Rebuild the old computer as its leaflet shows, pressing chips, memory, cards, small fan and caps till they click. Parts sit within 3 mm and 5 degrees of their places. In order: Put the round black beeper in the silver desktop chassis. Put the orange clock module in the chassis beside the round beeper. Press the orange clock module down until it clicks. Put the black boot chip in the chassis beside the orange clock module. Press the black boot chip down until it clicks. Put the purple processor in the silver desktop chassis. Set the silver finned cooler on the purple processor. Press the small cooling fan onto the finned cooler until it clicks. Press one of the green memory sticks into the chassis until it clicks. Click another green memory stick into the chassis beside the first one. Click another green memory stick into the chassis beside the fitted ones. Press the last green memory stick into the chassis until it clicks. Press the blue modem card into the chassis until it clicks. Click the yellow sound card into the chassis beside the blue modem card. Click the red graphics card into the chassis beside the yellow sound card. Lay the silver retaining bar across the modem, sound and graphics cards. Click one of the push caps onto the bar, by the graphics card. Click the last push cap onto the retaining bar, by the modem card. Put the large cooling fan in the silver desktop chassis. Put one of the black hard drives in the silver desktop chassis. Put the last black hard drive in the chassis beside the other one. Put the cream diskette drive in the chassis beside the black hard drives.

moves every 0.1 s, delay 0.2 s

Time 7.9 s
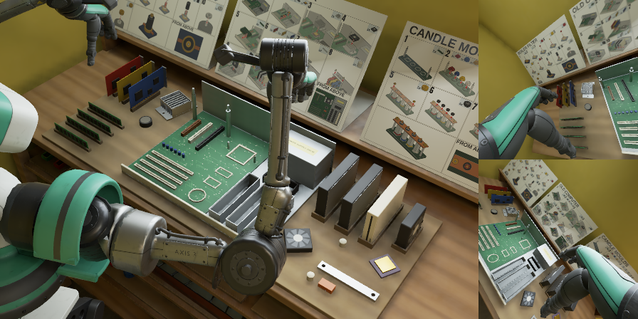C543 R516665460500600500524500597096t515488623i521606624m504606625r487607622l472604602e503686391 L416675536500600500476500403096t515512623i521394624m504394625r487393622l472396602e332662505

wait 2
Li501500500r500511501l500502501
Li502500500m501500500r500542494l502524507
Li502500500m502500500r502563467l506554496
Lr503551448l507561468
Lr502523457l505538455
Ll501511465
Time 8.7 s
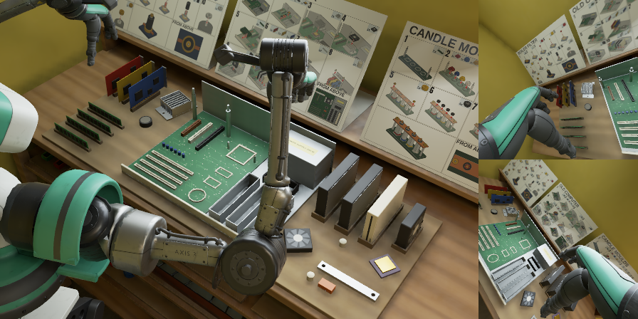C543 R516665460500600500524500597096t515488623i521606624m504606625r487607622l472604602e503686391 L416675536500600500476500403096t515512623i523395624m505394625r488438613l474423609e332662505

Ll500500486
Lr500500498l500499494
Rm500498500 Lr500500498
Ri498500500m500481499r500489501l500498501 Lr500500498
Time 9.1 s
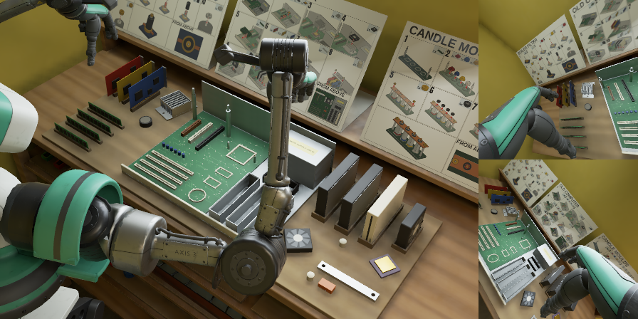C543 R516665460500600500524500597096t515488623i521606624m504606625r487607622l472604602e503686391 L416675536500600500476500403096t515512623i523394624m506394625r490461570l478462563e332662505

Ri496500500m500456485r500458494l502476507 Lr500500498
Ri495500500m502445462r502437467l506446496
Rm502459456r503450447l507439468 Lr500500498
Ri498500500m502483469r502477457l505462455
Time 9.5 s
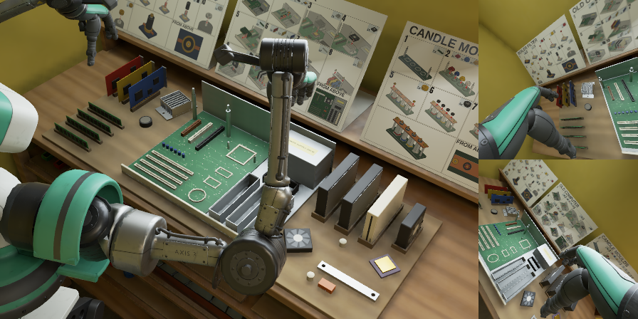C543 R516665460500600500524500597092t515488623i519605624m504584623r487590622l472598605e503686391 L416675536500600500476500403096t515512623i523394624m506394625r490461568l478461560e332662505

Rl501489465 Lr500499499
Rm500499494l500500486
Rm500500496r500500498l501500497
Rm500500497r500500498l501500498 B500497494
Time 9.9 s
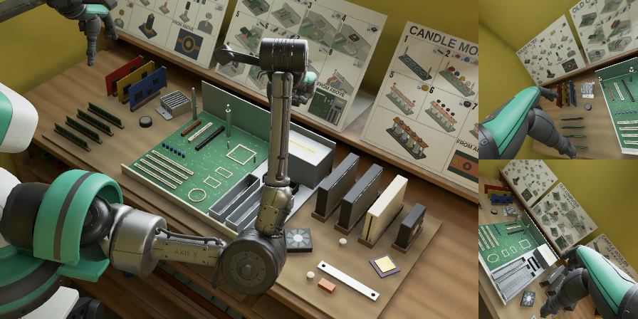C543 R516665460500600500524500597072t515488623i516605624m506544579r490539571l479538566e503686391 L416675536500600500476500403096t515512623i523394624m506394625r490460566l478461560e332662505

Rr500500498 B499490480
Rr500500498l500500498 B497482461
Rr500500498 B496475446
Rl500500499 L505499496 B495471438
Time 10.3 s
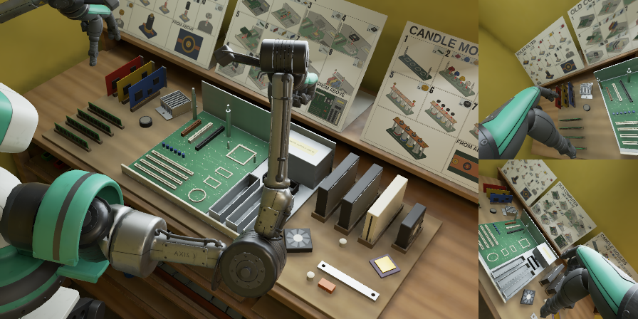C543 R518665457500600500526500597072t515488623i515606624m506544575r490539569l479538562e504686388 L419675535500600500474500403096t515512623i523394624m506394625r490460566l478461560e336662505

Rr500501499l500501499 B495471439
Rr500501499 B496476449
B498484465
R495497503
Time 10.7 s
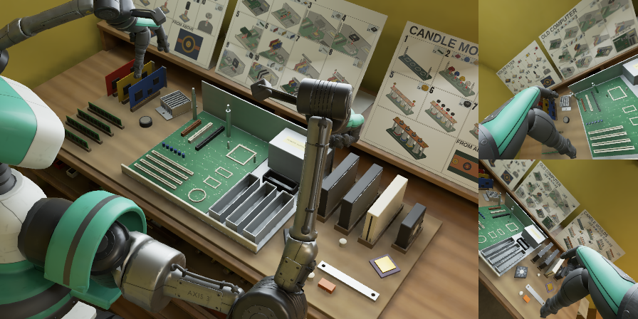C543 R535666429499600500541500591072t515488623i515606624m506544575r490539567l479539560e509686363 L450675521500600500459500409096t515512623i523394624m506394625r490460566l478461560e361662506

hold
hold
hold
hold
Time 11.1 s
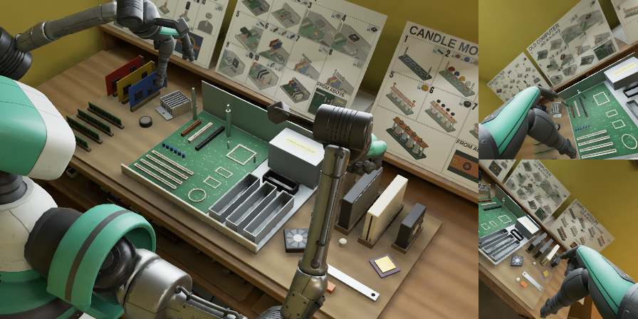C543 R539665417499600500546500589072t515488623i515606624m506544575r490540566l479539560e510686353 L460675515500600501453500412096t515512623i523394624m506394625r490460566l478461560e371662505

hold
hold
hold
hold
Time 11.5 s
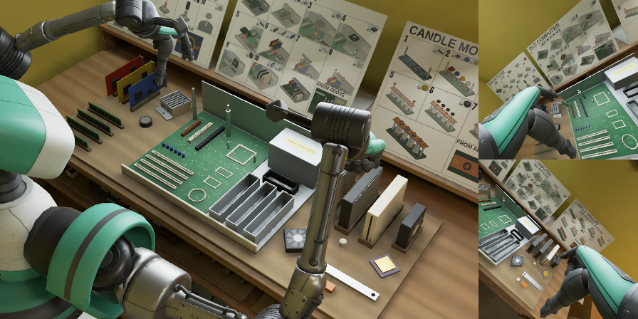C543 R539665417500600500546500589072t515488623i515606624m506544575r490540566l479539560e510686354 L460675515500600501453500412096t515512623i523394624m506394625r490460566l478461560e371662505

hold
hold
L501500499
L502502498498500498500
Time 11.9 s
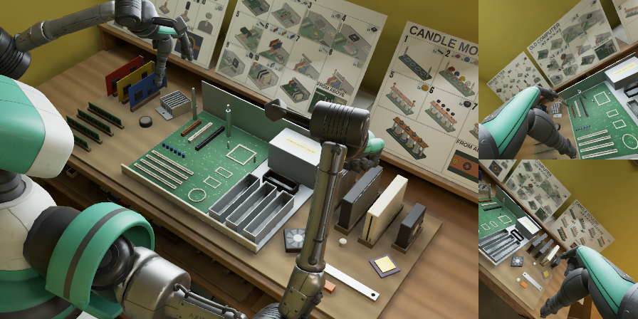C543 R539665418500600500546500589072t515488623i515606624m506544575r490540566l479539560e510686354 L460675515500600500453500412096t515512623i523394624m506394625r490460566l478461560e371662505

L505505496494501496500
L508508493490502494500e498505503
L512509490486502491500e497506504
L515510486481502489500e494511506
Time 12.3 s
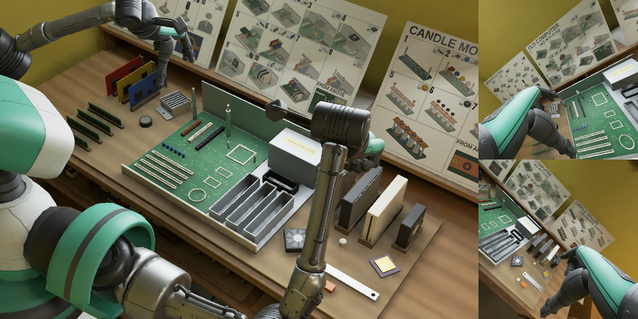C543 R539665418500600500546500589072t515488623i515606624m506544575r490540566l479539560e510686354 L461676514502600497453499412096t515512623i523394624m506394625r490460566l478461560e371663505

L517509483476501486500e493513508
L519507479472500484500e491517508
L520503478467499482500e492519508
Re500499500 L521495478462497480500e490521509
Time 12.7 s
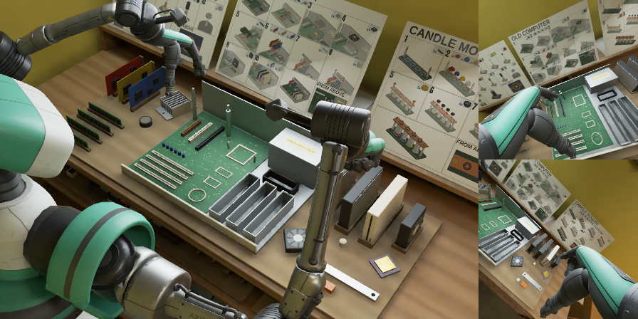C543 R539665418500600500546500589072t515488623i515606624m506544575r490540566l479539560e509685353 L468679508517595473449485415096t515512623i523394624m506394625r490460566l478461560e369667507

L519487480457495479500e488524509
L516480485451492479500e487528509
L515468496446489478500e485527508
L511461510441486479500e484528507
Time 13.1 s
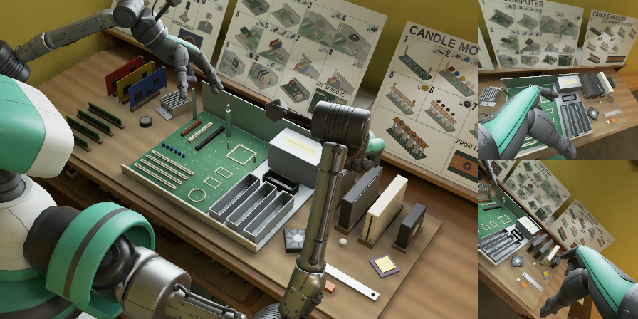C543 R539665418500600500546500589072t515488623i515606624m506544575r490540566l479539560e510686354 L477678497540563433444459428096t515512623i523394624m506394625r490460566l478461560e366675511

L505459528436484480500e482533506
L499458549432482481500e481531504
L492467571429480483500e480532503
L483481591426479484500e479533501
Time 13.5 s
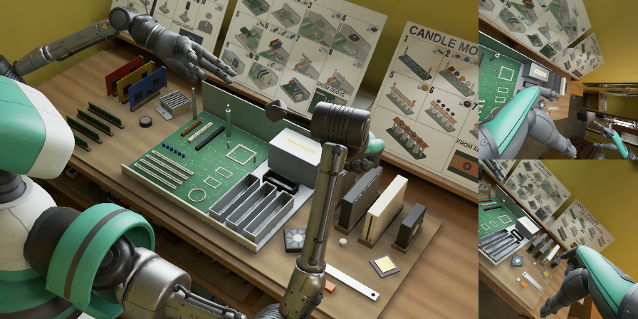C543 R539665418500600500546500589072t515488623i515606624m506544575r490540566l479539560e510686354 L482660499562486422438432462096t515512623i523394624m506394625r490460566l478461560e360686513

L475501606423478485500e479532500
L482503586425485487500e489520499
L502495543429497489500e507505499
L522485506433507490500
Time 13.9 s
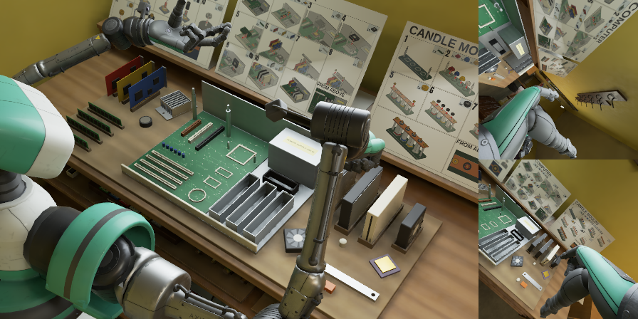C543 R539665418500600500546500589072t515488623i515606624m506544575r490540566l479539560e510686353 L477648536563423492424436514096t515512623i523394624m506394625r490460566l478461560e352697514

L530490490435511492500
L530502488435510495500
L527512486435509498500e520486498
L518523493437505502500e514489498
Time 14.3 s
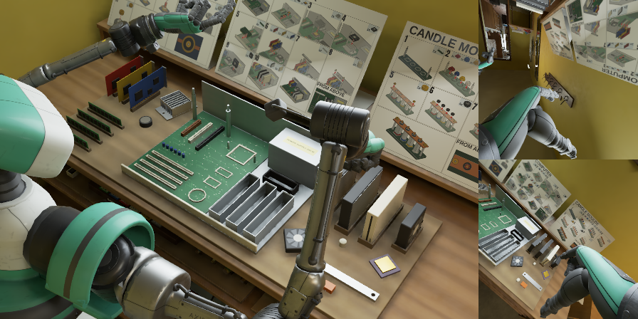C543 R539665418500600500546500589072t515488623i515606624m506544575r490540566l479539560e510686353 L479647549555436554419476554096t515512623i523394624m506394625r490460566l478461560e357696514

L499537513440496505500e503494500
L480547530443488509500e493498501
L468554531445486511500e489501502
L461554526450485512500
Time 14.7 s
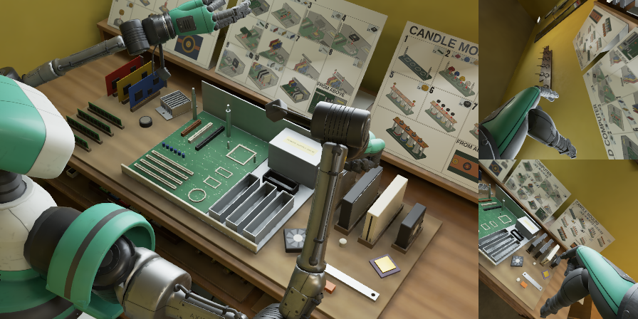C543 R539665418500600500546500589072t515488623i515606624m506544575r490540566l479539560e510686354 L488658548559507580423537553096t515512623i523394624m506394625r490460566l478461560e363692513

L451552527457484513500
L444550526463484514500
L442545520466486514500e480507502
L445539511469489514500e483507501
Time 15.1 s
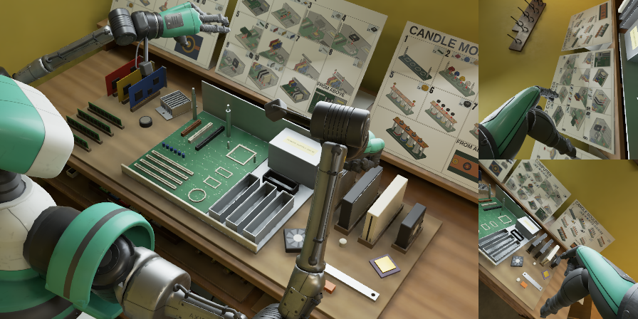C543 R539665418500600500546500589072t515488623i515606624m506544575r490540566l479539560e510686353 L472682560537567564411545504096t515512623i523394624m506394625r490460566l478461560e357693514

L450532504473491513500
L455525500477493511500
L461520497479494509500
L467516495482496508500
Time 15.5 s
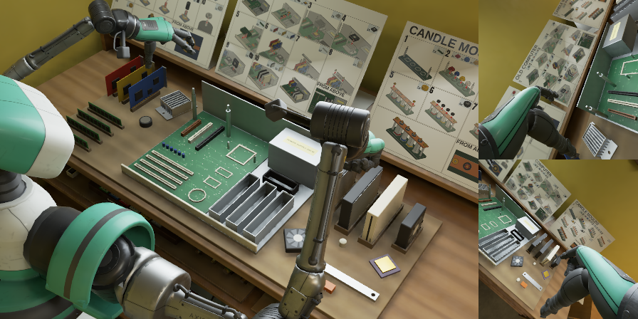C543 R539665418500600500546500589072t515488623i515606624m506544575r490540566l479539560e510686354 L449700564515594532407524473096t515512623i523394624m506394625r490460566l478461560e349696514

L473511494486497507500
L479507495490498505500
L485504496493498503500
L492502498495499502500
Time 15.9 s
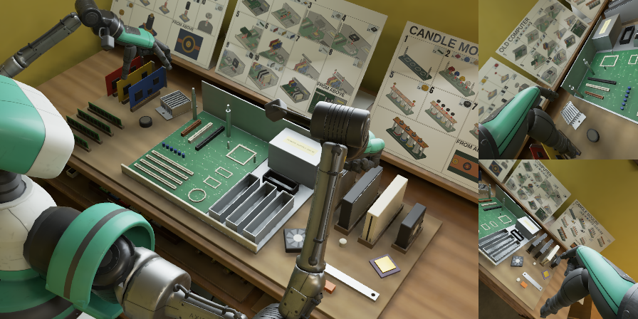C543 R539665418500600500546500589072t515488623i515606624m506544575r490540566l479539560e510686354 L435707561503600507407506464096t515512623i523394624m506394625r490460566l478461560e343696514

L497501500
hold
L500500500
hold
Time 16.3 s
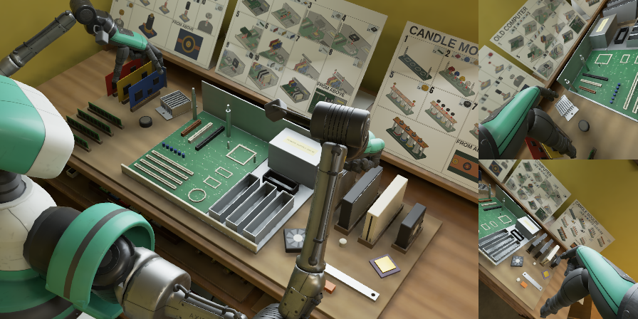C543 R539665418500600500546500589072t515488623i515606624m506544575r490540566l479539560e510686354 L430708559500600500408500462096t515512623i523394624m506394625r490460566l478461560e342696514

Li500502501
L500504500t500494501i500509501m500506500
L500512499t500489501i500514501m500512500
L500524499t500489501i500512500m500512500
L500533499t500488500i501510500m500512500
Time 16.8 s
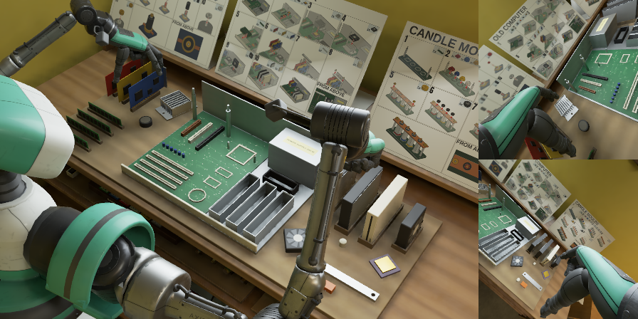C543 R539665418500600500546500589072t515488623i515606624m506544575r490540566l479539560e510686354 L431710559500600500408500462094t515509624i523401626m506397625r490460566l478461560e342697514

L500539499501501500500t500488500i501511500m500512500
L500542499t500488500i500510500m500512500
L500541499t500494500i500502500m500502500l501500499
L501535499t501480498i499508499m500508498r500500498l501500498
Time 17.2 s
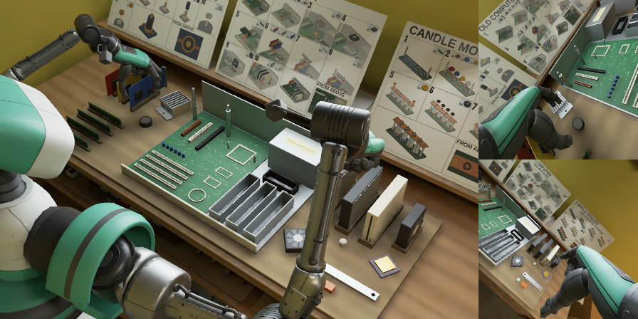C543 R539665418500600500546500589072t515488623i515606624m506544575r490540566l479539560e510686354 L431723559500600501407500463063t515493624i524416626m506414625r490460566l478461560e339702513

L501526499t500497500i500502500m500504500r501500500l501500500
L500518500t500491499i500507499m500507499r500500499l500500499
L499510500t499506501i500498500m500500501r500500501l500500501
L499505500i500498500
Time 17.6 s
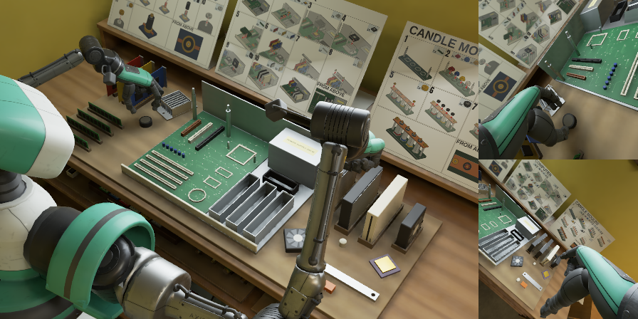C543 R539665418500600500546500589072t515488623i515606624m506544575r490540566l479539560e510686354 L431736559500600501407500463044t515481624i523422625m506421625r490460566l479461559e337709511

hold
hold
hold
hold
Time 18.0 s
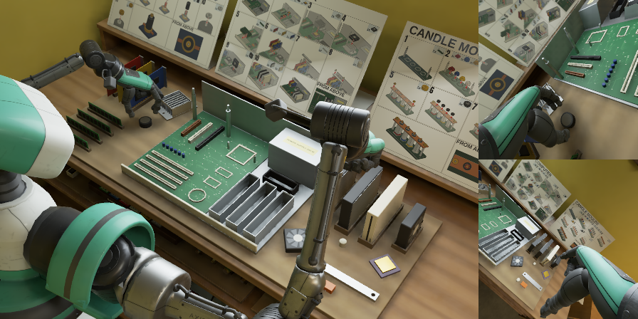C543 R539665418500600500546500589072t515488623i515606624m506544575r490540566l479539560e510686354 L431738559500600501407500463049t515485625i524421625m506421625r490460566l479461560e337710511

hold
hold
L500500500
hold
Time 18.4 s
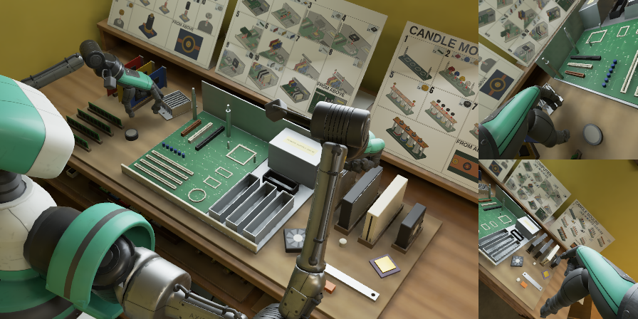C543 R539665418500600500546500589072t515488623i515606624m506544575r490540566l479539560e510686354 L431738559500600501407500463049t515485625i524421625m506421625r490460566l479461560e337710511

L499499498
L495497491
L490495483
L486497476
L484500473
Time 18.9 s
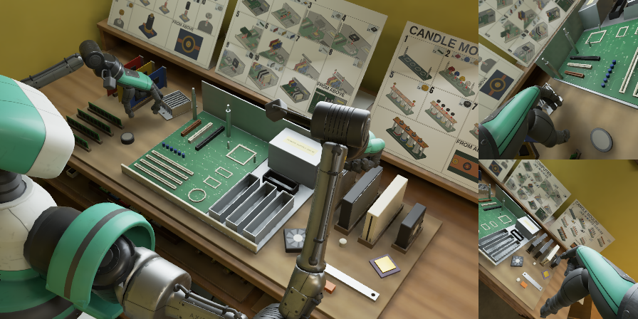C543 R539665418500600500546500589072t515488623i515606624m506544575r490540566l479539560e510686354 L430738558500600501407500463049t515485625i524421625m506421625r490460566l479461560e336710511

L487502478
L491501485
L496501493
L498501497
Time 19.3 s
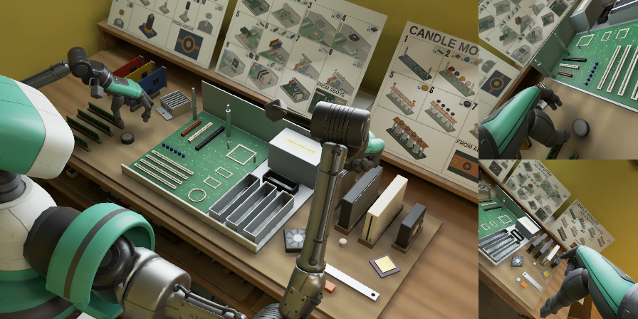C543 R539665418500600500546500589072t515488623i515606624m506544575r490540566l479539560e510686354 L425738549500600501407501462049t515485625i524421625m506421625r490460566l479461560e327711508

hold
hold
hold
L496507492
L492515485
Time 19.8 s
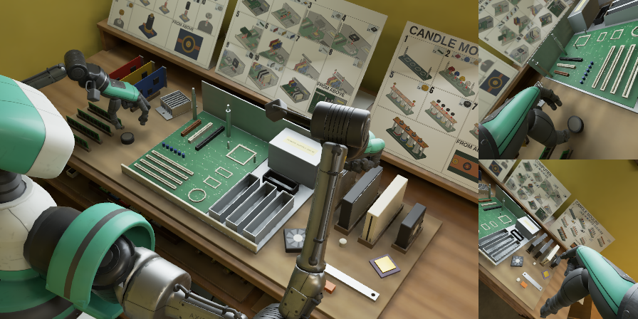C543 R539665418500600500546500589072t515488623i515606624m506544575r490540566l479539560e510686354 L424738546500600501407500463049t515485625i524421625m506421625r490460566l479461560e325711507

L492520486
L496517493
L499511498
hold
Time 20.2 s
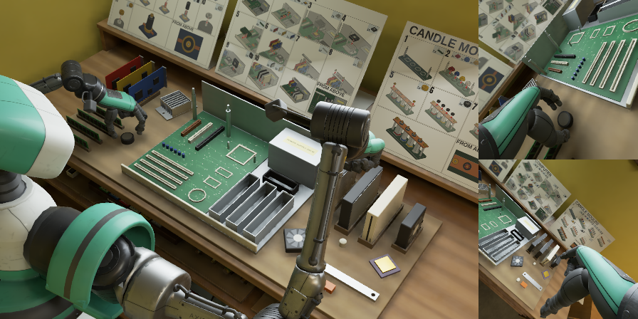C543 R539665418500600500546500589072t515488623i515606624m506544575r490540566l479539560e510686354 L421744542500600501407500463049t515485625i524421625m506421625r490460566l479461560e321712505

hold
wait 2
L500500500
L500501500
L500504500
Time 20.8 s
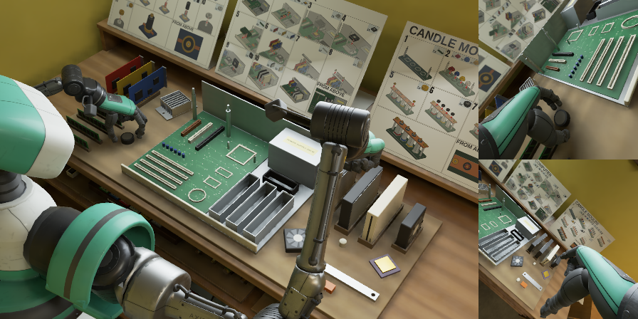C543 R539665418500600500546500589072t515488623i515606624m506544575r490540566l479539560e510686354 L421746542500600501407500463049t515485625i524421625m506421625r490460566l479461560e320713505

L500505500
L500506500
L500506500
L500500500
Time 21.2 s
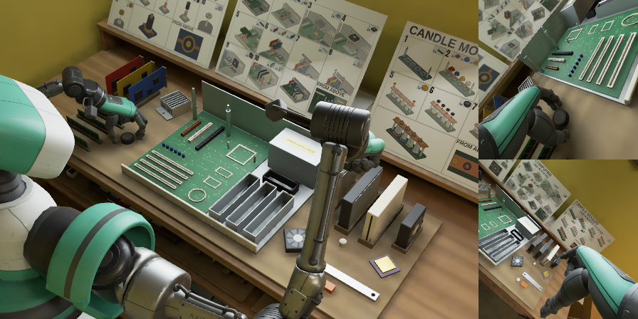C543 R539665418500600500546500589072t515488623i515606624m506544575r490540566l479539560e510686354 L421747542500600501407500463049t515485625i524421625m506421625r490460566l479461560e320714505

Lm501499500
hold
hold
hold
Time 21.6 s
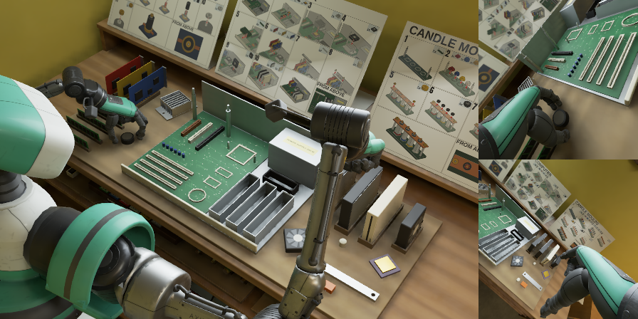C543 R539665418500600500546500589072t515488623i515606624m506544575r490540566l479539560e510686354 L421747542500600501407500463050t515486625i524421625m506421625r490460566l479461560e320714505

hold
R500506501t500503501i500498501 L500498500500500499500
R501514502500501500500t500508501i500492501 L500496500t501497499i500503500m500502500
R502524502500502500500t500511501i500488501e493512486 Lt500491499i500508500m500508500
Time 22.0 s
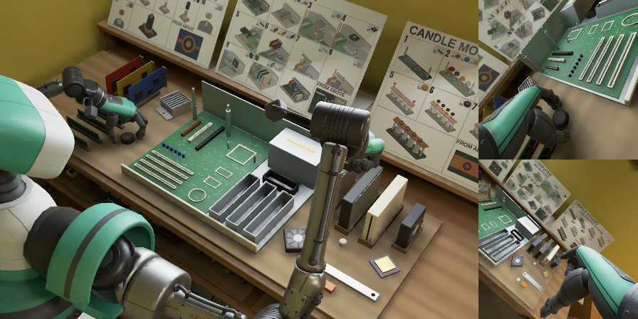C543 R539665418500600500546500589072t515488623i515605624m506544575r490540566l479539560e510686354 L421747542500600501407500463050t515485625i524421625m507421625r490460566l479461560e320714505

R502530502500503500500t500512500i500489500e492517485 Lt500488500i500512500m500512500
R502536502t500510497i500493498e490520485 Lt500493500i500508500m500508500
R502538503500502500500t500510491i500492490e488521485 L500499500i500501500m499501500r500500499l500500499e500502500
R503540504500503500500t500513483i500488483e487520485 Lt501493498i500501499m499502498r500500497l500500497e499499499
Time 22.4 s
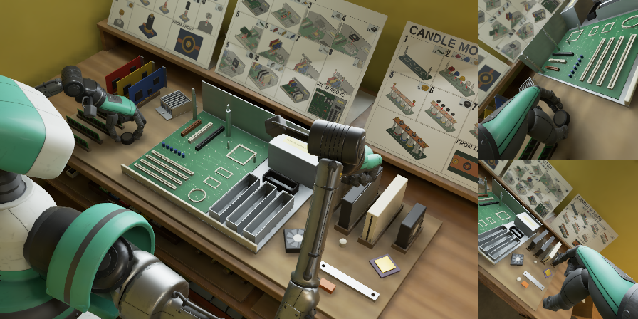C543 R539675419500600500549500587052t515501624i516591626m506544575r490540566l479539560e507690349 L421746542501600501407501463032t515477624i524430625m507429625r490460566l479461560e320714505

R502538504501503500500i501489485 Lt501490498i499503499m500503498l501500497
R502540503501503500500t501510490i501490491e486518487 Lt500492498r500500497
R502541502t501510497i501490498e487518490 Lt500492498i499505499m500506499r500500497l501499498
R503540504500502500500t501510499i500494499 Ll500500498
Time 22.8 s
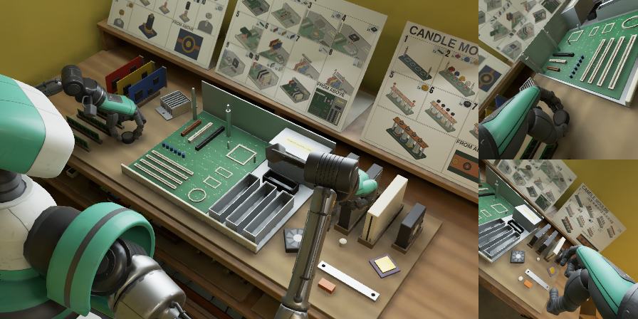C543 R540691420500600500552500586030t516515608i516577609m506544575r490540566l479539560e502697343 L421746542501600501407501463030t515474624i523430625m506429625r490460563l479461557e320713505

R503539504500503500500t500503500i500495500 Lr500500497l500500498
R502540502500503500500i500497500e486517491 Lt500491498r500500497l500500498
R502539502e487517493 L500498499
R502539503501502499500t500502500i500499500e487515494 L502492497r500499497l500499498
